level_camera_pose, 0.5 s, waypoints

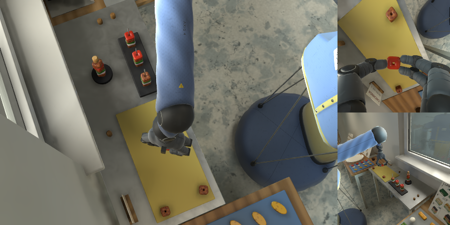R -5 1227 242, -1 100 0, 98 1 -21, 27, tips 0 -26 159, 15 24 160, -15 23 160. Base. Camera 1342, 0 96 28, 100 0 0
R499807310499600500598501479027t500500500i500500500m500500500 B500500500

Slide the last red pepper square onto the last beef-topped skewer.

R486788354499600500597501523013t500502499i500498499m500498499
